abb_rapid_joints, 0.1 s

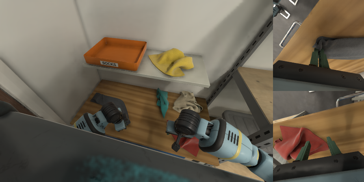R joints 50 31 -71 116 41 -96 73, 353 -113 871, 18 -1 -98, 0 100 -1, 52. L joints 14 25 -31 115 24 -90 -20, 362 173 817, 24 -13 -96, 84 53 14, 5. Torso joints 519. Base. Head 15 47. Camera 85 21 1443, 66 18 -73, 26 -97 0
T_ROB_R: MoveAbsJ [49.7,31.2,-70.9,116.0,40.6,-96.5,73.3], vmax, fine, tool0;
T_ROB_R: g_MoveTo 51.6;
T_ROB_L: MoveAbsJ [14.3,25.3,-31.2,114.6,23.7,-90.1,-20.3], vmax, fine, tool0;
T_ROB_L: g_MoveTo 5.0;
Set_torso [519.4];
Set_base [0.0,0.0,0.0];
Set_head [15.0,47.1];

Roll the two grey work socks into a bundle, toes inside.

T_ROB_R: g_MoveTo 51.2;
T_ROB_L: MoveAbsJ [15.0,25.3,-30.8,115.1,24.9,-91.7,-20.1], vmax, fine, tool0;
T_ROB_L: g_MoveTo 5.1;
Set_base [0.0,-0.2,0.0];
